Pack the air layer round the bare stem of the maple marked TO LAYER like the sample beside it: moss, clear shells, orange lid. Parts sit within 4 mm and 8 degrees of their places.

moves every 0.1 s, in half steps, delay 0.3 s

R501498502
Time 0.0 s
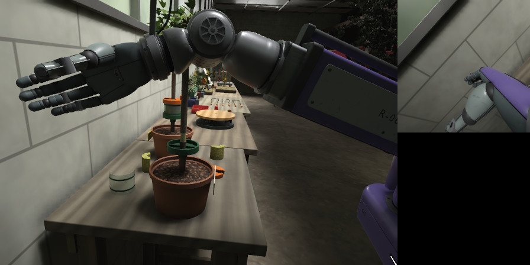C516 R452507322439524425429526566093t515490622i521603619m504605623r487605619l472601598e527499343

hold
Ri501500500r500493502l500498501
Ri502500500m501500500r500464501l501481507
Rm502500500r501442485l504457503
Rm502500500r503439464l509439482
Ri501500500r504461461l509451468
Rr503483472
Rr501495487l503492484
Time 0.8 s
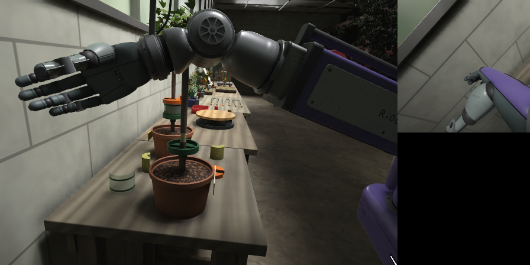C516 R451507322439524425429526566093t515490622i523603619m505605623r487571621l473582605e527499343

Rr500498494l502498494
R503504498501502497500t500504500i500497501m500496500l501499497
R505512488503506494500t500505500i500496501m500495500l501500498
R505524488504510486500t500505500m500495500r500500499
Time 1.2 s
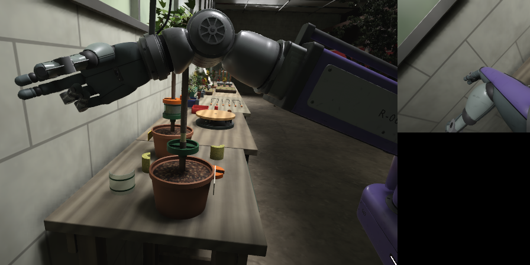C516 R452507322439524425429526566093t515490622i524603619m506605623r491532581l481533574e527499343

R503536494503510482500t500505500m500495500
R501540502504508479500t500505500m500495500
R500534504503506482500i500497501
R500520504502504487500i500496502
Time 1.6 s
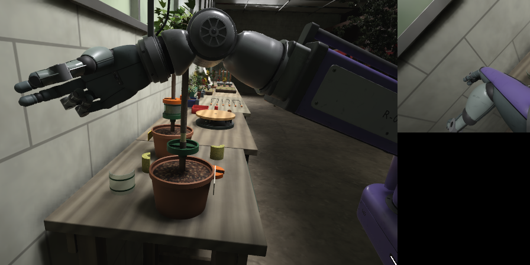C516 R452509321437528427433528569090t515495622i524600620m506601623r491531578l481532571e527499340

hold
hold
R503498501
hold
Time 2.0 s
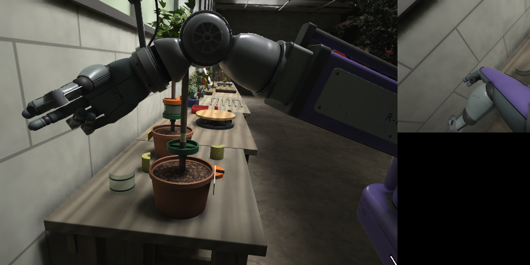C516 R452517321438536431440534572082t515499622i524597621m506596623r491531578l481532571e525500338

hold
hold
R502496503
hold
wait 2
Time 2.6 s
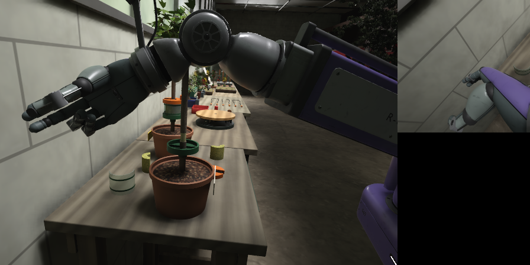C516 R452517321438537431440535572081t515499622i524595622m506596623r491531578l481532571e525500338

B496497500
B487490500
B475480500
B465471500
B459466500
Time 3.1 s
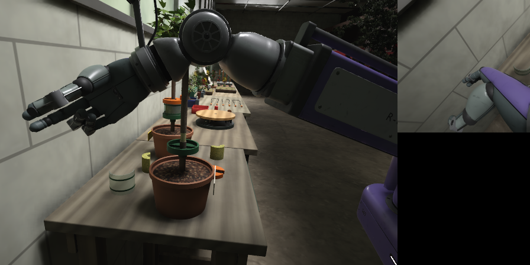C516 R452517321438537431440535572081t515499622i524595622m506596623r491531578l481532571e526499338

B457465500
B459468500
R500500500 B466473500
B476480500
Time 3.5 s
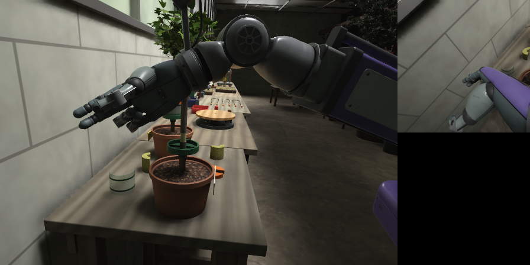C516 R469517328438537431440535572081t515499622i524595622m506596623r491531578l481532571e543499345

B489490500
hold
hold
hold
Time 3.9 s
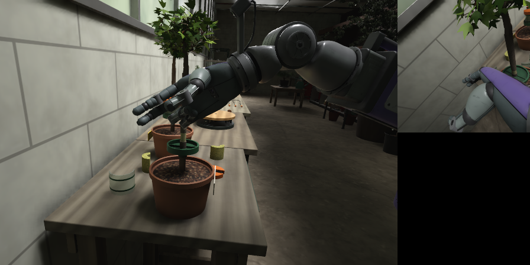C516 R487516335438537431440534572081t515499622i524595622m506596623r491531578l481532571e560500351

hold
R507500508501506497500
R511506512503512494500
R520510519507518489500
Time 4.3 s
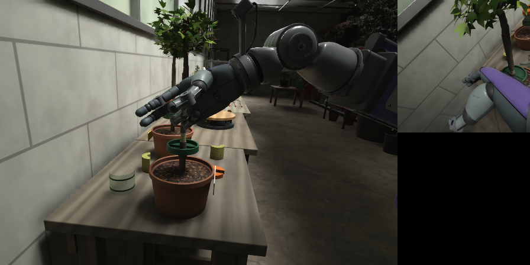C516 R487517335438537431440535572081t515499622i524595622m506596623r491531578l481532571e560500352

R523514524511524487500
R529516530513530483500
R530518531513534483500
R533520534513536483500
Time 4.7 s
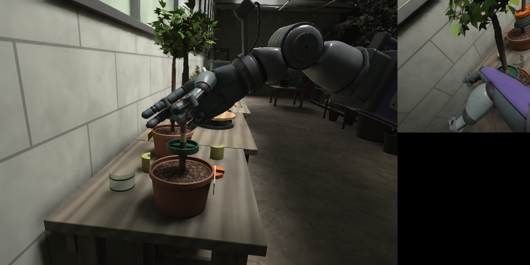C516 R489518337435541436447535577081t515499622i524595622m506596623r491531578l481532571e562499350

R534522536513536483500
R535524537512536481500
R536526539512534481500
R537528543515534482500
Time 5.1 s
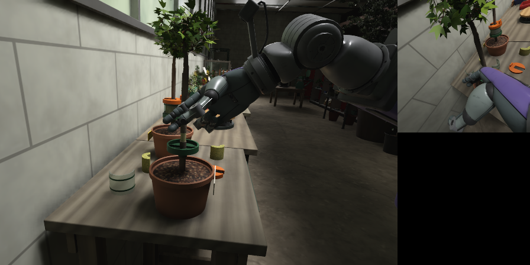C516 R494523344428554456469533589081t515499622i524595622m506596623r491531578l481532571e564498345

R540530549515536482500
R540534553513538483500
R538538559513538483500
R540544565514536485500
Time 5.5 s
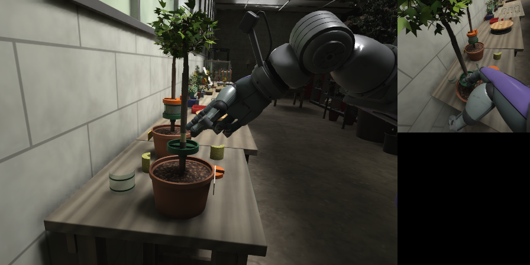C516 R501528352427565479495526596081t515499622i524595622m506596623r491531578l481532571e565499341

R539546572513536486500
R540546581513538486500
R538546589513538486500
R534546596511538487500
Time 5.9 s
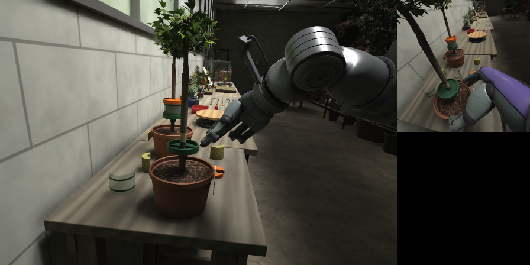C516 R509536364433574503522516596081t515499622i524595622m506596623r491531578l481532571e563504340

R531544602508538491500
R524538606509538492500
R519536609509538492500
R515536609508538493500
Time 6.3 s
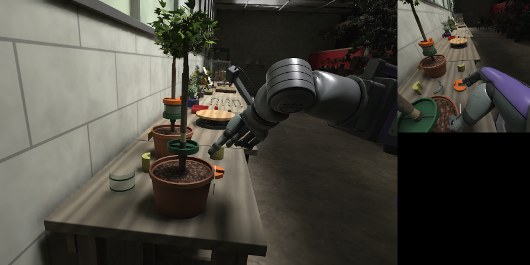C516 R517546382443578525547506588081t515499622i524595622m506596623r491531578l481532571e560512347

R511534611508538493500
R511534611508536493500
R509534612509536495500
R510530605507534496500
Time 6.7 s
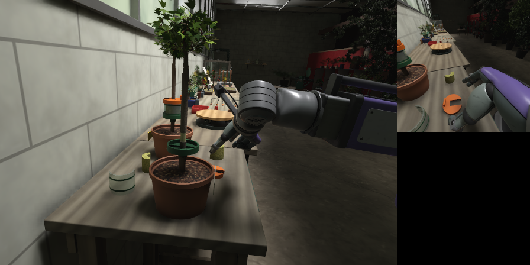C516 R522553404456579543568499573081t515499622i524595622m506596623r491531578l481532571e552519360

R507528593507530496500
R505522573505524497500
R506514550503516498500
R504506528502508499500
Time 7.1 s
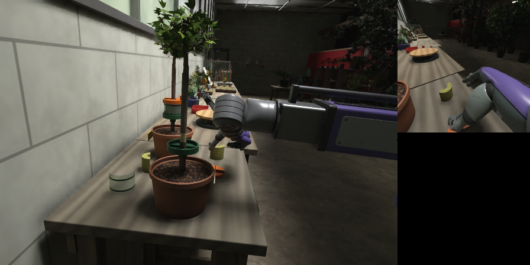C516 R524560426470577556584493554081t515499622i524595622m506596623r491531578l481532571e542526377

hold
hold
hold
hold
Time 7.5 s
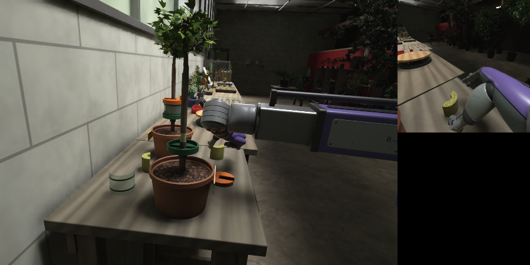C516 R525563437479576561590490543081t515499622i524595622m506596623r491531578l481532571e537530387

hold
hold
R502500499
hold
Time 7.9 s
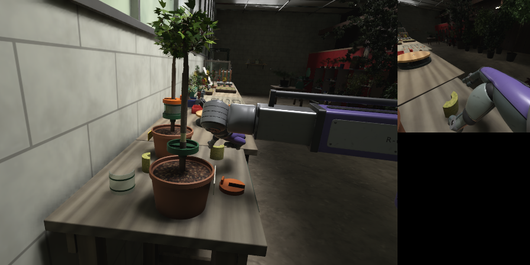C516 R525563438479576562590490543081t515499622i524595622m506596623r491531578l481532571e537530387

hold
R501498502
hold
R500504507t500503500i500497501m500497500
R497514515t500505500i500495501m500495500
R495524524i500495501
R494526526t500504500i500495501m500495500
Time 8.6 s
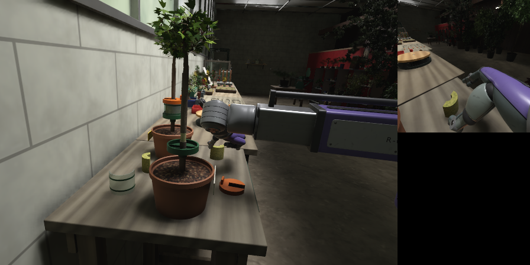C516 R525563437479576562590490543081t515499622i524595622m506596623r491531578l481532571e537531387

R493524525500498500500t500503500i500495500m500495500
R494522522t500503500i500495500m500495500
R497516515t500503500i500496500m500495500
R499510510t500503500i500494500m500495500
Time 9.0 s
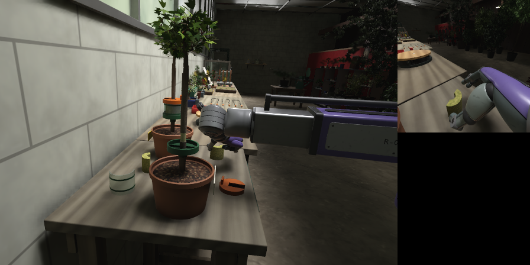C516 R524568441479576562590490543071t515504622i524590623m506591623r491531578l481532571e536534390

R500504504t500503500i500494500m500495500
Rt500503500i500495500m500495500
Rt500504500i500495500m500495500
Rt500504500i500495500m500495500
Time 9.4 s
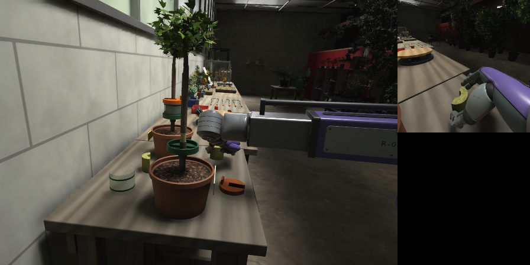C516 R523572445479576561589490544061t515508622i524583623m506584623r491531578l481532571e535537393

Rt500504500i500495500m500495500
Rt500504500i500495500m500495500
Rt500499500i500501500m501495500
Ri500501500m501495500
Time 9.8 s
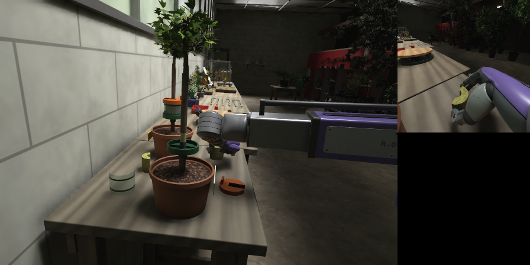C516 R523572445479576561589490544050t515512622i524577623m506578623r491531578l481532571e535537393

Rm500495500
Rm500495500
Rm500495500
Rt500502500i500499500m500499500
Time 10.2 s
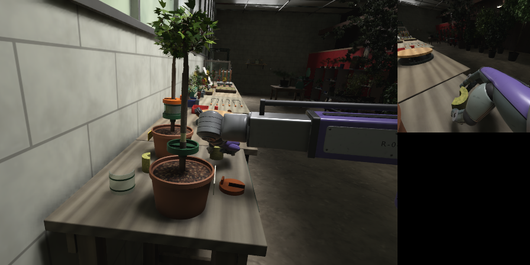C516 R523572445479576561589490544047t515512622i524577623m507572623r491531578l481532571e535537393

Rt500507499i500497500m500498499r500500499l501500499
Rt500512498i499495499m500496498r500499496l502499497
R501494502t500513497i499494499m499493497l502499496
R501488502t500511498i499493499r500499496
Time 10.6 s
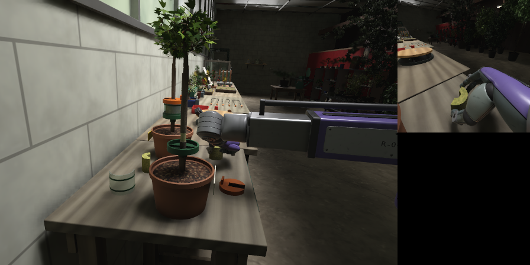C516 R523572445479576561589490544046t516511622i524577623m507568623r491531578l481532571e535537393

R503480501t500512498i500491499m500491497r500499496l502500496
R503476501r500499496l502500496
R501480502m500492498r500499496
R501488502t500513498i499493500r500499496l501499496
